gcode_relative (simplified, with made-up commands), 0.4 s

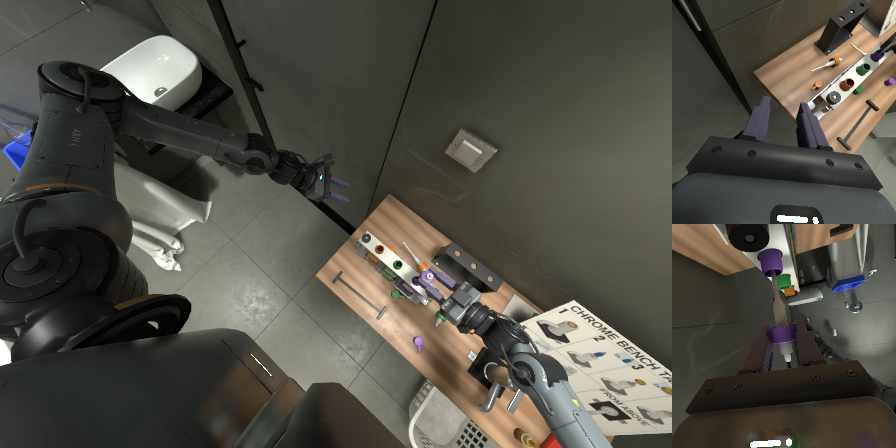R 425 -101 1116, 13 91 -40, -99 14 0, 35. L 468 239 1114, 47 -57 -67, -77 -64 0, 38. Base. Camera 200 34 1815, 24 21 -95, 66 -76 0

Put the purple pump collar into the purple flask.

T1 G91 G1 X-0.2 Y0.0 Z-46.0 A0.0 B0.0 C0.0 S26.6
